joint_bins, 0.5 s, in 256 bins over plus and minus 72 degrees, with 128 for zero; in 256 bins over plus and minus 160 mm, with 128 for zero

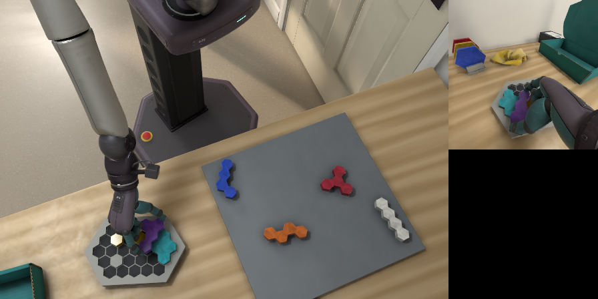R joints 83 59 34 105 -7 -16 8, 453 -389 51, 46 23 -86, 45 -89 0, 54, tips 16 0 124, 15 93 125, 6 45 63, -11 43 56, -22 42 51. Torso joints 731. Base. Camera 740 -391 1049, -33 24 -91, 59 81 0

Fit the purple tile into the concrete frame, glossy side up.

127 131 127 126 127 127 128 103 128 128 128 128 128 128 128 128 128 128 128 128 128 128 128 128 128 128 128
